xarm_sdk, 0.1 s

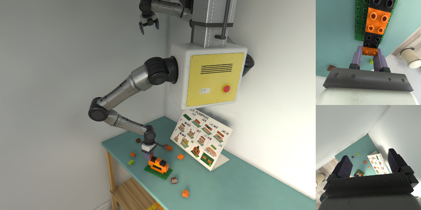R 548 118 806, 45 -27 -85, -2 -95 30, 94. L 152 234 88, 0 0 -100, -65 76 0, 31. Base. Camera -818 513 947, 85 -29 -44, -31 -95 2
right.set_servo_cartesian([548.1, 118.1, 806.1, 160.6, -25.9, 7.6])
right.set_gripper_position(850)
left.set_servo_cartesian([152.4, 233.8, 88.4, -179.9, 0.0, -139.5])
left.set_gripper_position(282)
base.move(0.0, 0.0, 0.0)

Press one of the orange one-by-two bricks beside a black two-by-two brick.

left.set_servo_cartesian([152.4, 233.8, 81.4, -179.9, -0.1, -139.4])
left.set_gripper_position(0)
base.move(-0.1, -0.1, 0.0)
